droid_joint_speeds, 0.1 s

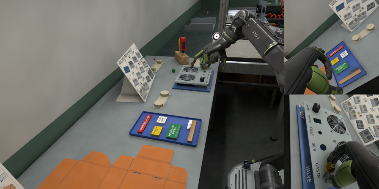R joints 84 73 -96 79 124 -56 -61, 493 -413 68, 1 1 -100, 60 80 1, 30, tips 15 24 125, 23 69 126, 6 70 125, -10 40 66, -22 39 59. L joints 126 69 -89 122 90 -90 54, 404 265 329, -1 -1 -100, -100 1 1, 61, tips 14 -6 125, 19 -31 88, 4 -132 119, -9 -33 67, -19 -34 62. Torso joints 425. Base. Camera 339 1193 690, 35 -81 -47, -93 -36 -7

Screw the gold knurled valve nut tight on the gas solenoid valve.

[0.01, -0.03, -0.02, -0.05, -0.01, -0.07, 0.00, 0.69, 0.000, 0.000, 0.000, 0.000, 0.000, 0.000, 0.000, 0.000, 0.000, 0.000, 0.000, 0.000, 0.000, 0.000, 0.000, 0.01, 0.01, 0.01, 0.01, 0.01, -0.01, 0.01, 0.37, 0.000, 0.000, 0.000, 0.000, 0.000, 0.000, 0.000, 0.000, 0.000, 0.000, 0.000, 0.000, 0.000, 0.000, 0.000, 0.000, 0.000, 0.000, 0.00]
